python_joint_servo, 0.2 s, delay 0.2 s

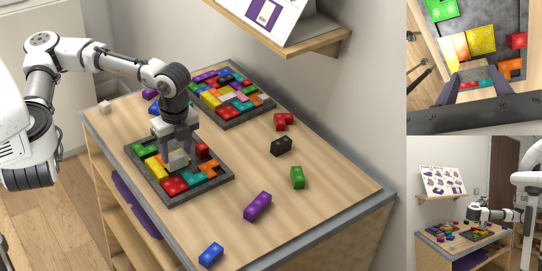R joints -70 95 81 133 -100 -93 27, 587 17 100, 0 0 -100, 100 -1 0, 54. Torso joints 641. Base. Camera 148 -792 953, 41 64 -65, 84 -54 0
arm.servo_j([-1.218, 1.655, 1.415, 2.320, -1.738, -1.625, 0.466])
arm.gripper.move(0.054)
torso.move(0.641)
base.move(0.000, 0.000, 0.000)

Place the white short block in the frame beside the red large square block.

arm.servo_j([-1.223, 1.644, 1.434, 2.327, -1.717, -1.618, 0.467])
arm.gripper.move(0.043)
